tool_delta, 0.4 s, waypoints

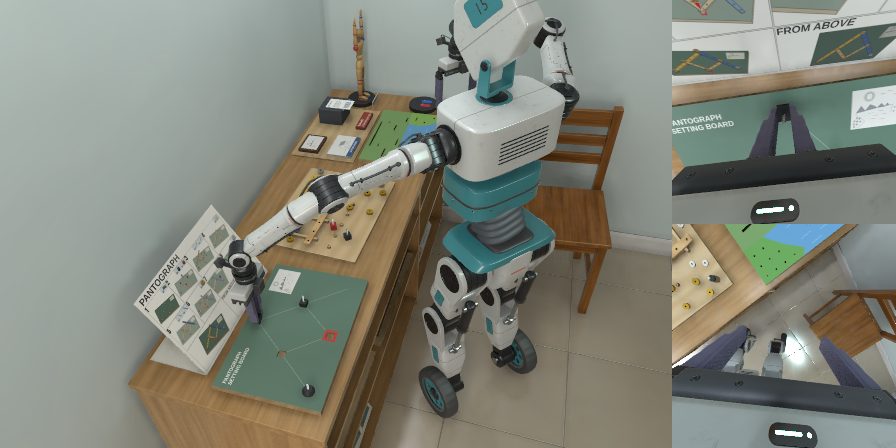R 345 1012 1784, 0 100 0, 88 0 47, 128. L -341 1296 1086, 0 100 0, 30 0 95, 21. Base. Camera 1344, -5 66 75, 100 8 0

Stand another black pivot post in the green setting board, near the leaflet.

R500500500 L500499509500500500494 B500500500
